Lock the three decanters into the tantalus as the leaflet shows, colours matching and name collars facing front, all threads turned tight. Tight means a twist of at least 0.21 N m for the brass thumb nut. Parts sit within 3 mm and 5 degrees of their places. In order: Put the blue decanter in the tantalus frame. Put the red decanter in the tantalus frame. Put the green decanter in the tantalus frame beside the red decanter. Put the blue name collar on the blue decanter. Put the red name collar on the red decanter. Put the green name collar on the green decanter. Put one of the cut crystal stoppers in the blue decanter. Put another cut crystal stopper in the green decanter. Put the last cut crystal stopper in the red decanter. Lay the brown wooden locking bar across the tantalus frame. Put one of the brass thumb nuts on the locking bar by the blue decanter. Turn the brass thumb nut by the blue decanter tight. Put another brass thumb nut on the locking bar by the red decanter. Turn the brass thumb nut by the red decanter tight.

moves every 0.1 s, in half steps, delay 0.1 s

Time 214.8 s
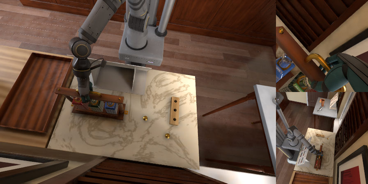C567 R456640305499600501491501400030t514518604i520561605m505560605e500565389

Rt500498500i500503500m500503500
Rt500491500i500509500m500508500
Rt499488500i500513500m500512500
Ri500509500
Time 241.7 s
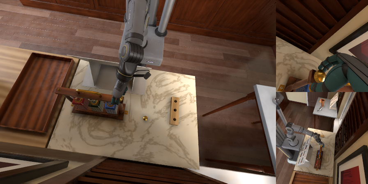C567 R491636301500600502467502406035t513516604i520563605m505563605e507561399

R494498496498396498500
R496496494498388498500
R498496494496378496500
R500496494496368494500
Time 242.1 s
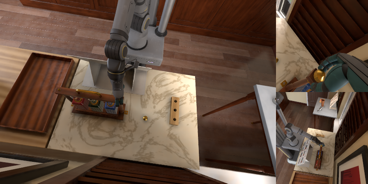C567 R491636301498600502516502401035t513516604i520563605m505563605e502562396

R500496494498360494500e414542431
R500496494498356494500
R498496496500362496500
R498498498500378496500
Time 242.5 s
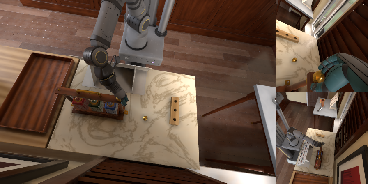C567 R491635300499600500584501445035t513516604i520563605m505563605e489569385

R498500500500406498500
R498502502500442498500
hold
hold
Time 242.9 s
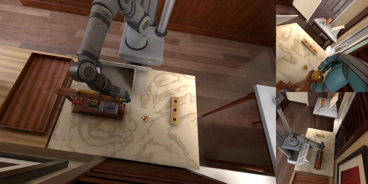C567 R491635300500600499598500482035t513516604i520563605m505563605e484576377

hold
hold
R498498500t500501500i500498500m500499500
R498498500500504500500t500505500i500495500m500496500
R498498500500506500500i500495500m500496500
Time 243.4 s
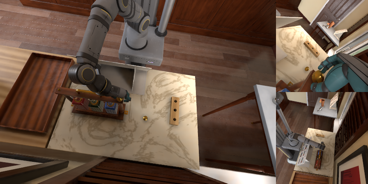C567 R491635300500600499599500484034t513516604i520562605m505563605e484577376

R500500500500508500500t500504500i500495500m500496500
R500500498500508500500t500504500i500495500m500496500
R500500498500508500500t500499500i500495500m500496500
R500500500502508500500i500494500m500496500
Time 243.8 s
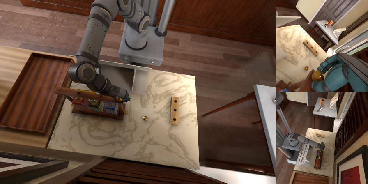C567 R491635300500600499598500480024t513520605i520556606m505557605e484576377

R500500500500512500500i500499500m500496501
R498500500500532500500m500496500
R498498500500560500500t500505499i500496499m500500499
R498498500500594500500t501509498i499493498m500498498
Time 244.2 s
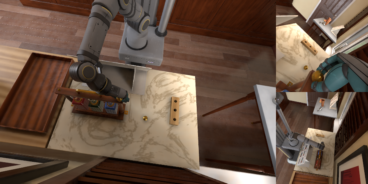C567 R491635300500600500596500471024t513518605i520555606m505554606e486573380

R498498500500622500500t501514497i499491497m500495497
R498500500500640500500t502511498i499493498m500496499
R498500502500646500500t502512498m500496499
R498498502498636500500t503513497i498493498
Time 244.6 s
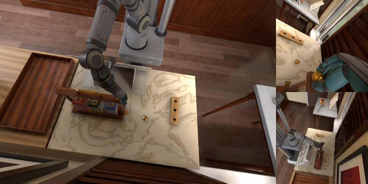C567 R491635300500600501560501420021t511520604i521553605m505554605e496564392

R498498502498622500500t503513497i498492498m500495498
R500498502498610500500m500494498
R500500502498602500500
R502500500498598500500i498490497
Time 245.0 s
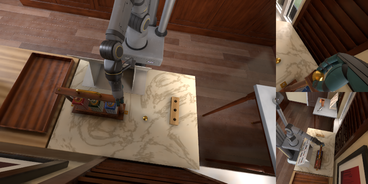C567 R491635300500600501497501400021t512522604i520555606m506555605e505561398

R502500500500598500500
R502500500500610502500
R500498500500626502500
R500498500500640504500
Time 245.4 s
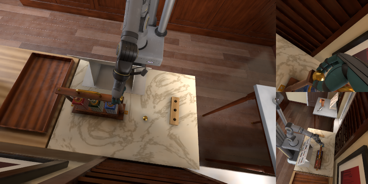C567 R491635300502600501439502421021t511522604i520555606m506556605e508561396

R500498498500648506500t504510498m499492497
R500498498500652506500
R502498500500654506500
R502498500502654504500
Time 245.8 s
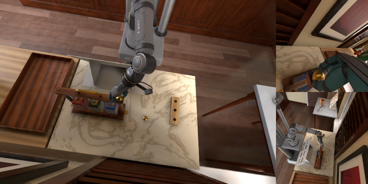C567 R490635300502600499401501489021t512521604i520554606m505554605e510567382

R504500500502652502500t503512497m500495498
R504500500502638502500
R504500500502618502500
R504500500502582502500
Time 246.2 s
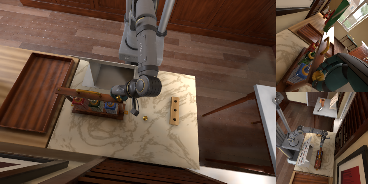C567 R490635300500600499420501561021t512521604i520554606m505555605e511579365

hold
hold
hold
hold
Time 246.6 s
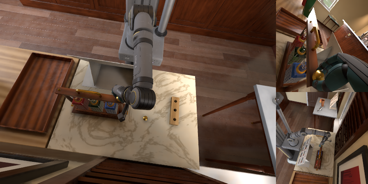C567 R490635300499600499434500575021t513522604i520555606m505555605e510584361

hold
R500500500500500500500
hold
hold
hold
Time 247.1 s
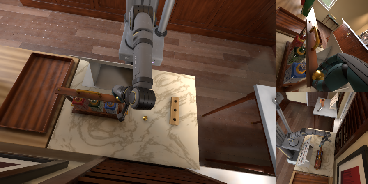C567 R490635300499600498434501576021t513522604i520555606m505555605e510584361

R500500500500500500500
hold
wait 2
R500498498502498498500t501509498i499491498m500496499
R502498498504492498500t500504499i500497499m500498499
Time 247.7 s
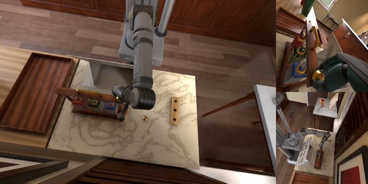C567 R490635301499600499434501575021t513521604i520555606m505555605e510584361

R502498498504468498500t500499500i500501500m500501500
R502498498502440500500m500501500
R500498498500406500500t500498500i499501500m500502500
R500498500500380500500t500497500i499501500m500502500
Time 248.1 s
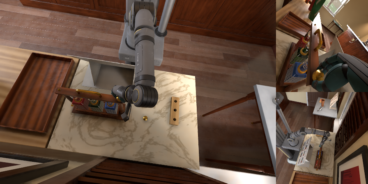C567 R491635300500600500418500557024t513520604i520557606m504557605e511579365

R500498500500362500500t500494500i500505499m500505499
R500500502500354500500t500495500i500508499m500506500
R500500502500352500500t500497500i500506499m501504500
R500500502500352500500i500502500
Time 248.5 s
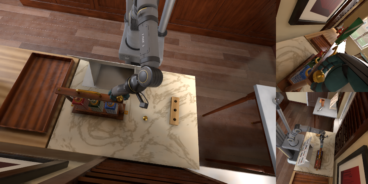C567 R491635300501600500403501476036t513515604i520564605m505563605e510567382

R502498502500352500500
R500498502498356500500
R500498500498370500500
R496498500496384500500
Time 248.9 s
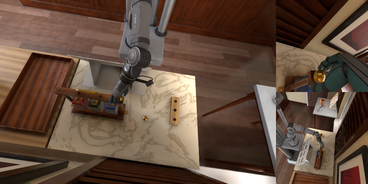C567 R491636301501600502440502420036t513515604i520563605m505563605e508561396

R494496498496396500500
R494496496496402500500
R494496496498404500500
R496496494498402498500
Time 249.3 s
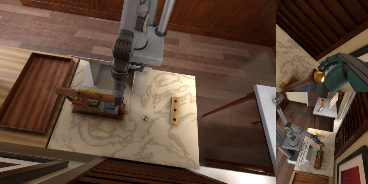C567 R491636301499600502497501400036t513515604i520563605m505563605e506561399

R498498494498388498500
R500496494498372496500
R500496494498360496500
R500496496498354496500
